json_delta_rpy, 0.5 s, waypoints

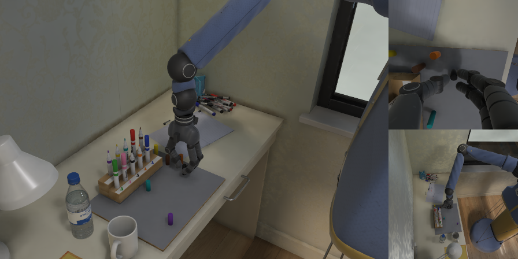R 684 -269 53, 0 0 -100, -100 6 0, 13, tips 0 -18 177, 15 17 178, -15 17 178. Base. Camera 151 670 922, 39 -74 -56, -87 -48 3

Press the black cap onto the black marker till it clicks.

{"arm": {"position": {"x": 0.0, "y": -0.2, "z": 0.3}, "rotation": {"roll": 0.0, "pitch": -0.1, "yaw": 0.0}, "grip": 0.03, "thumb": {"thumb_x": 0.0, "thumb_y": 1.1, "thumb_z": 0.3}, "index": {"index_x": 0.0, "index_y": -3.1, "index_z": -0.5}, "middle": {"middle_x": 0.0, "middle_y": -7.7, "middle_z": 0.1}}}
